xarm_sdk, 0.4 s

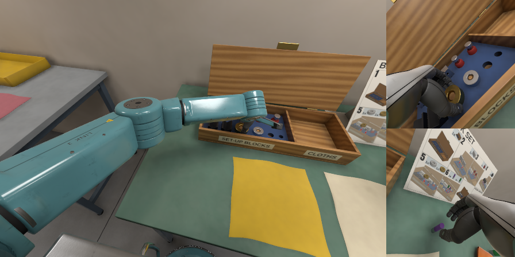R 513 -602 85, 3 -2 -100, 81 -58 3, 34, tips 15 22 124, 21 71 125, 4 72 125. L 594 -94 42, 2 0 -100, -100 9 -2, 45, tips 15 -16 124, 21 -76 125, 4 -77 125. Base. Head 12 48. Camera 148 17 493, 66 14 -74, 21 -98 0
right.set_servo_cartesian([512.9, -602.5, 85.3, 178.1, -0.1, 54.6])
right.set_gripper_position(304)
right.move_thumb(15.2, 22.2, 124.3)
right.move_index(21.0, 71.3, 124.9)
right.move_middle(3.9, 71.8, 125.5)
left.set_servo_cartesian([594.1, -94.2, 41.6, -178.9, 0.2, -95.3])
left.set_gripper_position(403)
left.move_thumb(15.1, -15.8, 124.2)
left.move_index(21.4, -75.6, 125.3)
left.move_middle(3.7, -76.9, 125.3)
base.move(0.0, 0.0, 0.0)
head.move(12.1, 47.9)

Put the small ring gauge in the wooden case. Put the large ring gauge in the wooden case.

right.set_servo_cartesian([513.0, -602.5, 85.3, 178.1, -0.1, 54.6])
right.move_thumb(15.3, 21.9, 124.4)
right.move_index(21.0, 71.4, 124.9)
right.move_middle(3.9, 71.4, 124.8)
left.set_servo_cartesian([593.1, -94.4, 39.7, -179.0, 0.2, -95.3])
left.set_gripper_position(420)
left.move_thumb(15.1, -14.3, 124.2)
left.move_index(21.3, -76.9, 125.4)
left.move_middle(3.9, -78.1, 125.4)
